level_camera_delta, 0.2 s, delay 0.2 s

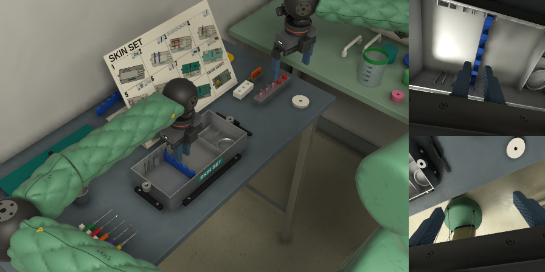R 249 860 1120, 0 100 0, 80 0 60, 110. L -49 1014 933, 0 100 -1, 66 0 75, 20. Camera 1099, 1 71 70, 100 -1 0

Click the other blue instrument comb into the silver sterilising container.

R499500500500500500500 L406473509500462484511
